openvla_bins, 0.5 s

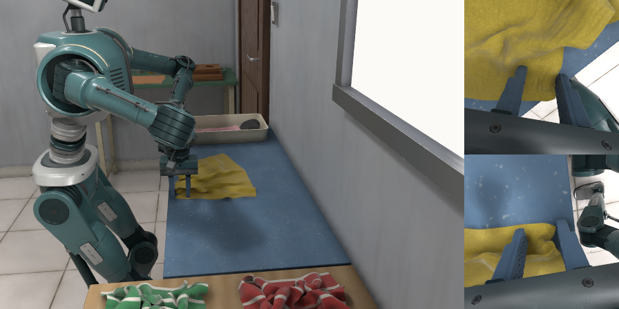R -158 119 1379, 0 91 41, -99 4 -10, 35. L -190 50 1561, 2 93 36, -79 24 -57, 34. Base. Camera 1428, -2 -93 -37

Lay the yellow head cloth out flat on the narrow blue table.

137 131 130 128 128 127 42 136 130 135 128 129 127 41 128 128 128
